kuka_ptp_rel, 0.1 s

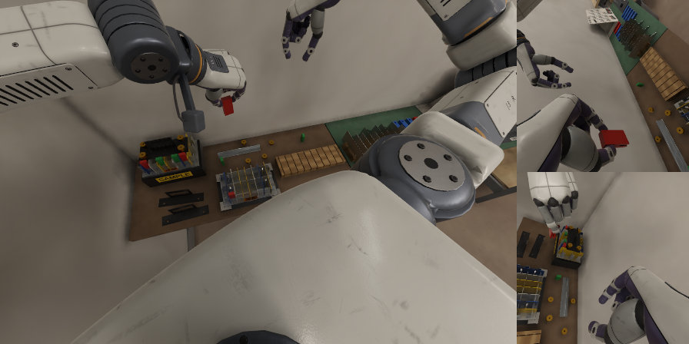R joints 90 93 -63 111 111 -80 -17, 419 -410 496, 0 0 -100, 79 62 0, 16, tips 15 25 125, 15 69 126, 7 43 74, -10 40 66, -21 40 59. L joints 107 7 -90 105 80 -48 -2, 426 -193 457, 46 -11 -88, 20 98 -2, 9, tips 16 -30 124, 16 -64 125, 6 -45 63, -10 -43 56, -22 -41 51. Torso joints 890. Base. Head -38 61. Camera 102 -40 733, 38 -30 -87, -61 -79 0

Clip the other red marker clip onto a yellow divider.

R: GRIP(15.6)
L: PTP_REL {A1 -0.49, A2 -0.39, A3 -0.55, A4 0.48, A5 -1.47, A6 0.28, A7 1.25}
L: GRIP(0.0)
